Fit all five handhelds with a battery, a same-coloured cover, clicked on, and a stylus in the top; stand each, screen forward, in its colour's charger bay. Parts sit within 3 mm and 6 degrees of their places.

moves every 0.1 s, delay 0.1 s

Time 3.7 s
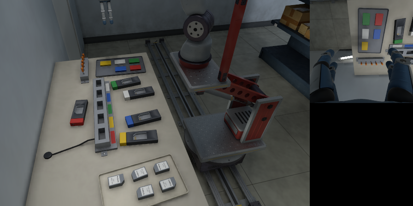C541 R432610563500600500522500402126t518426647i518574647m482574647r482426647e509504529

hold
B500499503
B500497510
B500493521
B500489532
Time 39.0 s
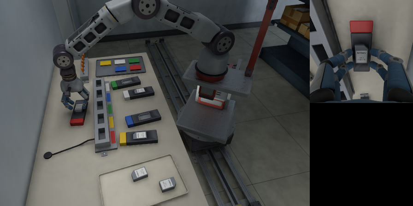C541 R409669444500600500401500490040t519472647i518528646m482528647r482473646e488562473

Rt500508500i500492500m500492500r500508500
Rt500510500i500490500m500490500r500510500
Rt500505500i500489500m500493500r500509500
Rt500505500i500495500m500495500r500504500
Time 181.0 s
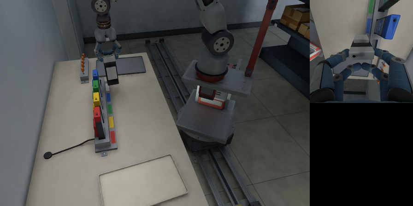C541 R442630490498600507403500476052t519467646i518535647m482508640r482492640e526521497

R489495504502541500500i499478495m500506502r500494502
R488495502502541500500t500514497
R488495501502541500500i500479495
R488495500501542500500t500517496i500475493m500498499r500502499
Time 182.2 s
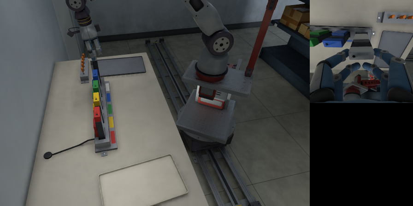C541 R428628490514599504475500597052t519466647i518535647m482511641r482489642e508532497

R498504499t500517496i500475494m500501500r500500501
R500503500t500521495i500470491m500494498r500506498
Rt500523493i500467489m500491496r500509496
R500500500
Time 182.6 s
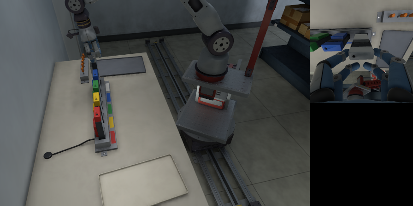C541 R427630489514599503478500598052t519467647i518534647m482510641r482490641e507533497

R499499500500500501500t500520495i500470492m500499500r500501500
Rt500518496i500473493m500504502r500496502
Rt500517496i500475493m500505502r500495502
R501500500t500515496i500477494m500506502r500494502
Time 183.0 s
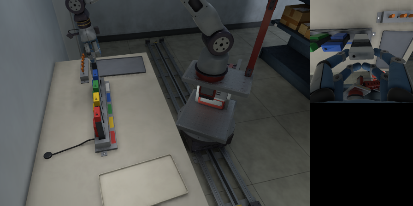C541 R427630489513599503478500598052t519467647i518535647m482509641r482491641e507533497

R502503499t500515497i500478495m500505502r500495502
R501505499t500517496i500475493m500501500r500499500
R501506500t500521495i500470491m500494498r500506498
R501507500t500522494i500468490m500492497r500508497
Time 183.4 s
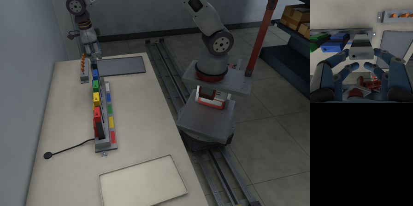C541 R428632489513599503478500598052t519467647i518535647m482512642r482488642e507534497

R500508500
R500511500t500520495i500471492m500499500r500501500
R500516500t500517496i500475493m500504502r500496502
R500516500t500515497i500478495m500507503r500493503
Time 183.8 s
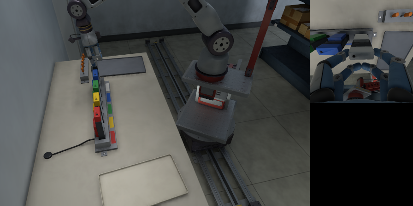C541 R428636489513599504478499598052t519467647i518535647m482507640r482492640e506534497

R500513500t499513497i500480496m500508503r500492503
R501507500i501481496m500506502r500494502
R500503500i501480495m500503500r500497500
Rt500518496i501474493m500495498r500504498
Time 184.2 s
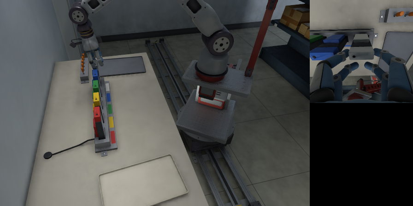C541 R428641489513599504478499598053t518466647i518535647m482515643r482485643e504536496

Rt500521494i500470491m500491496r500509496
Rt500522494i500467490m500489496r500511496
R500501500t500511497i500483496m500498499r500503499
R500500500t500499500i500500501m500507502r500494502
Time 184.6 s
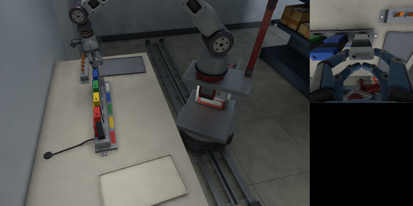C541 R428641489513599504478499598052t518467647i518535647m482507640r482493640e504536496

Ri500501500m500508503r500492503
Rt500499500m500507502r500493502
Rt500499500i500500499m500504501r500495501
Rt500499500m500503501
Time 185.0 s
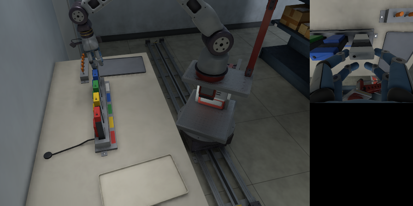C541 R428641489513599504478499598057t518465647i518537647m482515642r482485642e504536497

Rt500495500i500504500m500506501r500494501
Rt500492500i500508500m500515503r500484503
R500496500i500509500m500521503r500479503
R500488500i500505500m500519503r500482503
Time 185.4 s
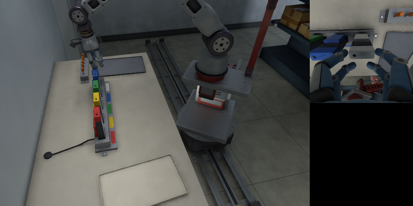C541 R428641489513599503478500598068t518459647i518542647m482525645r482475645e504536496

R500484500t501500500i500500499m500512501r500489501
R501486500t500502500i500497500r500494501
R500491500t500502500i500497500r500497500
Ri500497500
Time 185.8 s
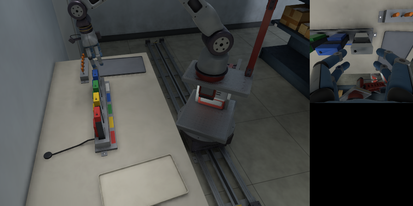C541 R428635489513599503478500598070t518458647i518544646m482540647r482460647e506534497

Rm500501500
hold
hold
R499493503500499500500t500501500i500499500m500499500r500501500
R496487508500497500500t500505500i500495500m500495500r500505500
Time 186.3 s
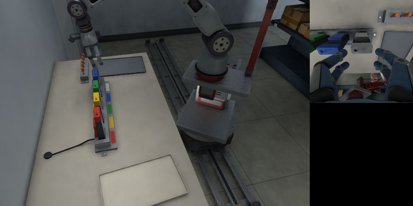C541 R428635489513599503478500598067t518459647i518542646m482541646r482459647e506534497

R488489522500490501500t500508500i500492500m500491500r500508500
R480497535500482501500t500510500i500489500m500489500r500511500
R473506547499473502500t500511500i500489500m500488500r500512500
R470513553498466502500t500511500i500488500m500488500r500512500
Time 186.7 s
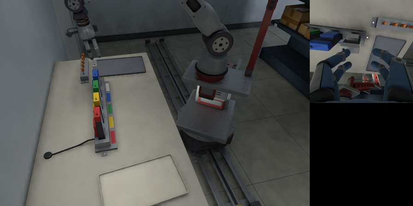C541 R421631500511599505460500592049t518468647i518533647m482531647r482468647e504535500

R469518556498462502500t500511500i500488500m500489500r500511500
R469520555498459503500t500505499i500493499m500494499r500507499
R469520554497457503500t500515494i500479492m500479492r500522492
R469520555497457502500t500502500i500499500m500498500r500502500
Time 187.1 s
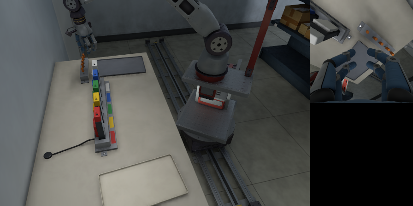C541 R408639523504600506417500556025t518479646i518521646m482520646r482480646e496544510

R469521555497459502500t500503499i500495499m500495499r500505499
R470522553497462501500t500495503i500507504m500508504r500492504
R473522549497467500500
R476522542498473500500
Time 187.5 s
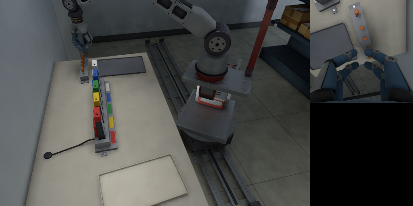C541 R394649548501600502400501497020t518482646i518517646m482517646r482483646e483565526

R482519531499482501500
R488517520499490501500m500501500r500499500
R494512511
R497508504500499500500
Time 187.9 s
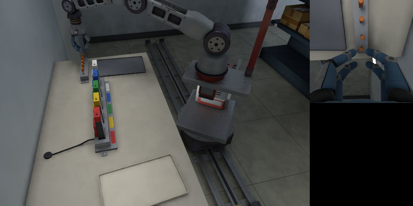C541 R388655558500600500402500480022t518481647i518519647m482518647r482482647e479578531

R498503500
hold
hold
hold
R501506501
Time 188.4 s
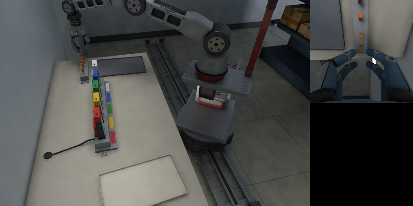C541 R388657558500600500402500479022t518481647i518519647m482519647r482481647e478581532

R502511501
R501516501
R500517500
R500515500
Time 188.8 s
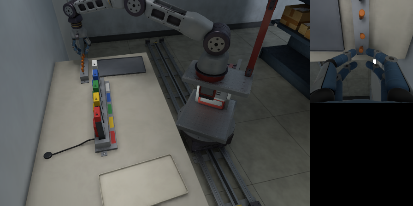C541 R388662558500600500402500479022t518481647i518519647m482519647r482481647e478581532

R501509500
hold
hold
hold
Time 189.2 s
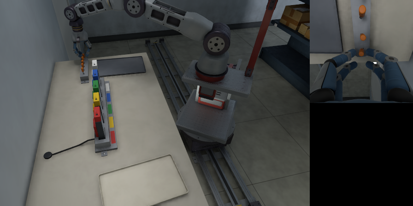C541 R388665558500600500402500479022t518481647i518519647m482519647r482481647e477582532

Rt500503500i500496500m500496500r500504500
R499499500t500505500i500495500m500495500r500505500
Rt500505500i500495500m500495500r500505500
Rt500505500i500495500m500495500r500505500
Rt500505500i500495500m500495500r500505500
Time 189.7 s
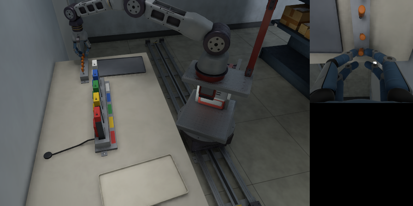C541 R388665558500600500402500479013t518485647i518515647m482515647r482485647e477583532

Rt500505500i500495500m500495500r500505500
Rt500499500i500500499m500495500r500505500
R501499500t500499499m500495500r500506500
R501492500t500503499i500496499m500499500r500501500
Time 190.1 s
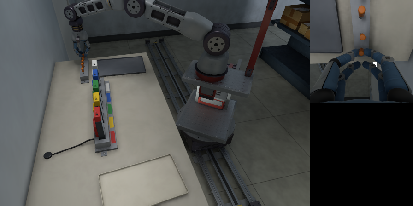C541 R388665558500600500402500479009t518488647i518513648m482509647r482491647e477583532

R500482500t500514495i500483494m500486493r500514493
R499465500t500523489i500470484m500474483r500526483
R501451498t500528484i500461475m500466476r500534476
R507445488499500500500t500526485
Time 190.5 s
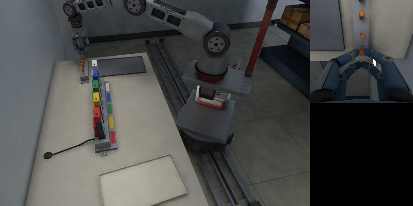C541 R388657558500600500402500479006t518490647i518512647m482505645r482495645e478580532

R513449475499500499500
R520459460m500468478
R525469451499500498500
R529476445
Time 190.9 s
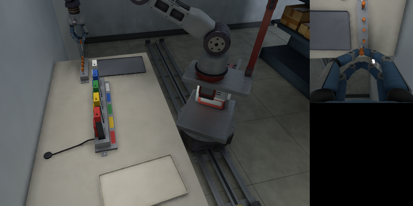C541 R393637549500600500402500479005t518491646i518512647m482505645r482495645e484563527

R529481444498500499500
R529482443498500499500
R528483444
R529483443499500498500
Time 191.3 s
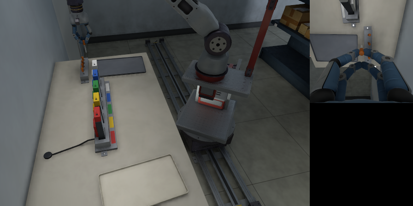C541 R405628525502600498402501479005t518491646i518512647m482505645r482495645e496544515

R529483444
R527486446
R525489450499500499500
R520495461
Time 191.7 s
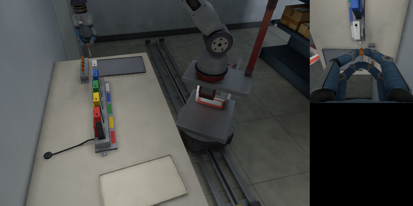C541 R417621502503600497402502479005t518491646i518512647m482505645r482495645e507533504

R514501473
R507505486
R503506494
hold
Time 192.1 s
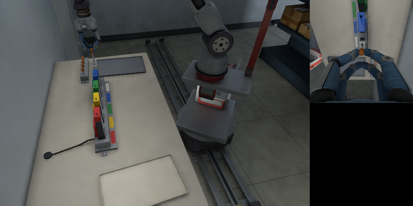C541 R424620489504600497402503479005t518491646i518512647m482505645r482495645e512529499

hold
R500500500
hold
hold
R500501501499500501500
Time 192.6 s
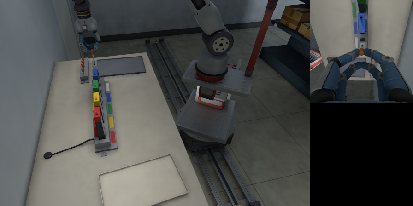C541 R424621489504600496402503479005t518491646i518512647m482505645r482495645e512529499

R499503502499500502500
R499504503499500502500
R499505502499500502500
R500505501
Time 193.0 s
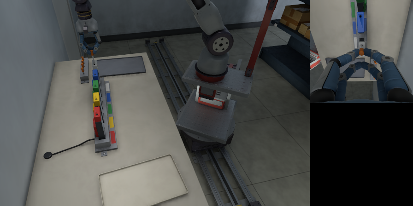C541 R424623490502600495402500479005t518491646i518512647m482505645r482495645e512529500

R500506500
R500508500
R500509500
R500514500
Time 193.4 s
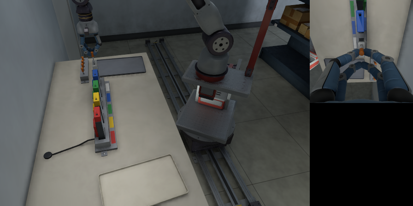C541 R424625490501600494402500479005t518491646i518512647m482505645r482495645e512529500

R500519500
R500523500
R500523500
R500519500
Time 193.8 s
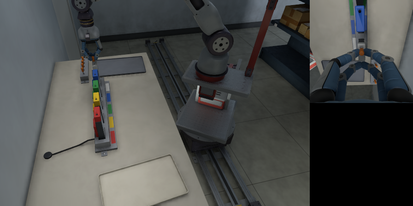C541 R424632490501600494402500479005t518491646i518512647m482505645r482495645e510530500

R500513500
R500508500
hold
hold
R500502500t500513494i500479490m500482491r500518491
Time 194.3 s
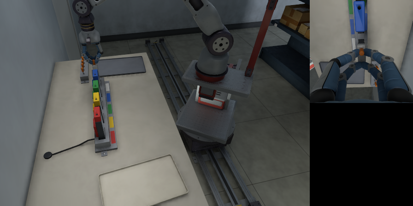C541 R424636490501600494402499479005t518491646i518512647m482505645r482495645e509532500

R500501500t500500501i500499500m500499500r500501500
R500501500t500499500i500501500m500501500r500499500
R500501500
Rt500500499m500500499r500500499
Rt500499499i500500499m500500499r500500499
Rt500496500i500504500m500504500r500496500
R500499500t500491500i500508500m500510501r500490501
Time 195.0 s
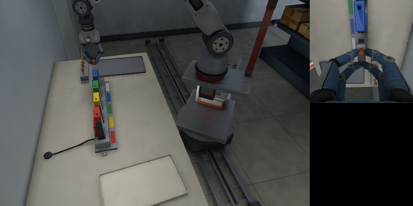C541 R424636490501600494402500479011t518488646i518514647m482508645r482493645e509532500

R497496504i500507500m500510501r500490501
R493493512t500497500i500502500r500492501
R485498526m500504500
R477504540501500500500
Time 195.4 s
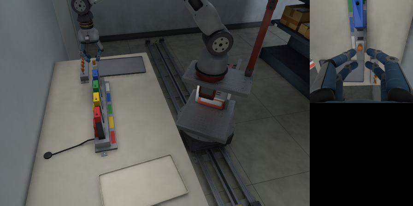C541 R422634493501600495402500479024t518480646i518520647m482517646r482483646e508532501

R471512549
R469515553501500501500r500499500
R469519554502500501500
R469519553m500500501
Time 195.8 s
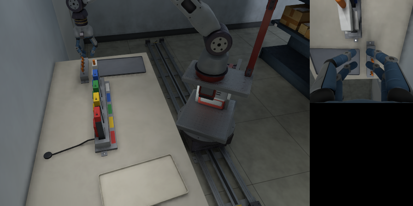C541 R409639514501600496402500479022t518481646i518519647m482519646r482482647e499540509

R469520553502500500500
R470520553502500500500
R471522549502500501500
R474522544
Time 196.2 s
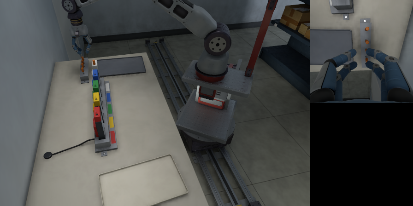C541 R397648536501600498402501479022t518481646i518519647m482519647r482481647e487556519

R481520533
R487517522
R493512511
R497508505
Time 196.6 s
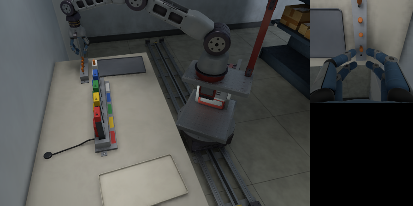C541 R389656548500600499402500479022t518481646i518519647m482519647r482481647e480573527

R500503501501500500500
hold
hold
hold
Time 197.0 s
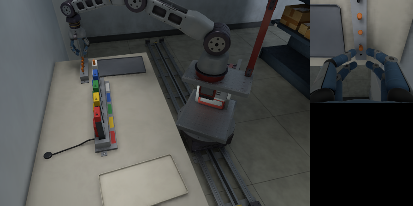C541 R389657549500600499402500479022t518481646i518519647m482519647r482481647e479575528

R500506500
R500512500500501500500
R500517500
R501517501
R500514501
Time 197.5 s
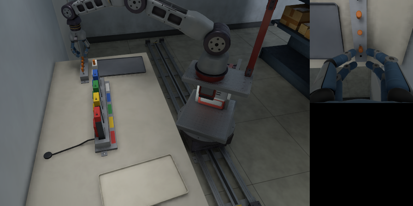C541 R389661549500600499402500480022t518481646i518519647m482519647r482481647e478576528

R500509500
R500505499
hold
hold
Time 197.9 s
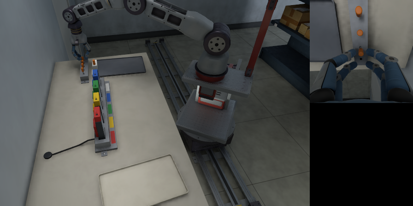C541 R389665549500600499402500480022t518481646i518519647m482519647r482481647e478578528

hold
R500499500t500503500i500496500m500496500r500503500
Rt500505500i500494500m500494500r500505500
R500499500m500494500
Rt500505500i500494500m500494500r500505500
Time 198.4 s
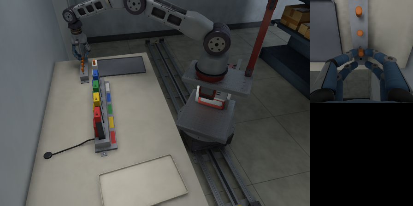C541 R389665549500600499402500480015t518485646i518515647m482515647r482484647e478578528

Rt500505500i500494500m500494500r500505500
Rt500505500i500494500m500494500r500505500
Rt500499500i500499499m500494499r500505500
R500499500m500495500r500505500
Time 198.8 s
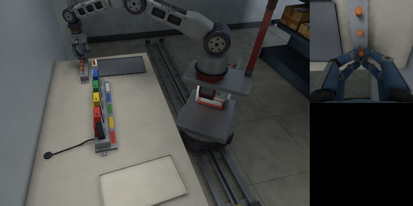C541 R389665549500600499402500480009t518488647i518512648m482508647r482490647e478578528

R500492500r500505500
R500481500t500507498i500491497m500493497r500507497
R500463500t500518492i500477489m500479487r500520488
R501449498t500526486i500465479m500467477r500532478
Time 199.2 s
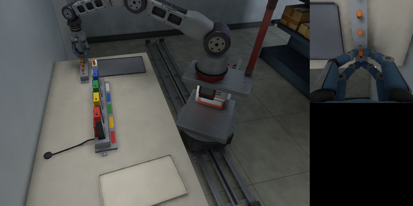C541 R389660549500600499402500480008t518487647i518511647m482505647r482493647e478576528

R507444487500500501500t500527485i500463476m500466475r500534476
R513448472i500463476
R520457458
R524468449501500500500
